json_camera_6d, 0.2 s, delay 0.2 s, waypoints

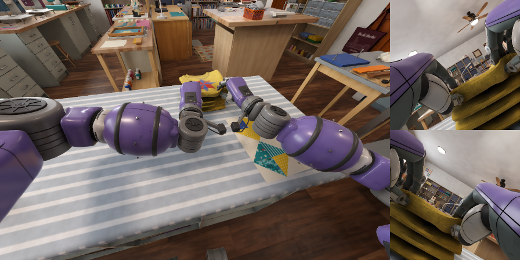R 100 -141 499, -31 -12 94, -20 -96 -19, 0, tips 13 47 120, 20 61 125, 4 62 126, -12 55 122. L -1 -126 485, -1 -17 99, 6 98 17, 0, tips 19 -45 122, 22 -62 126, 4 -58 126, -13 -52 122. Base. Head -9 49. Camera 360, 0 -66 -75
{"right": {"position": [0.100, -0.141, 0.499], "rotation": [-0.929, 0.248, -0.275, -0.201, -0.961, -0.189], "gripper": 0.000, "thumb": [0.013, 0.047, 0.120], "index": [0.020, 0.061, 0.125], "middle": [0.004, 0.062, 0.126], "ring": [-0.012, 0.055, 0.122]}, "left": {"position": [-0.001, -0.126, 0.485], "rotation": [0.998, -0.062, -0.005, 0.062, 0.984, 0.169], "gripper": 0.000, "thumb": [0.019, -0.045, 0.122], "index": [0.022, -0.062, 0.126], "middle": [0.004, -0.058, 0.126], "ring": [-0.013, -0.052, 0.122]}, "base": [0.000, 0.000, 0.000], "head": [-0.151, 0.851]}

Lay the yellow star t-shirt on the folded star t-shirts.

{"right": {"position": [0.100, -0.141, 0.496], "rotation": [-0.929, 0.245, -0.278, -0.201, -0.963, -0.180], "gripper": 0.050, "thumb": [0.015, 0.012, 0.124], "index": [0.020, 0.081, 0.125], "middle": [0.004, 0.080, 0.125], "ring": [-0.012, 0.076, 0.122]}, "left": {"position": [-0.001, -0.126, 0.482], "rotation": [0.998, -0.064, -0.003, 0.064, 0.985, 0.158], "gripper": 0.049, "thumb": [0.015, -0.012, 0.124], "index": [0.021, -0.080, 0.126], "middle": [0.004, -0.078, 0.125], "ring": [-0.013, -0.077, 0.122]}, "base": [0.000, 0.000, 0.000], "head": [-0.148, 0.849]}
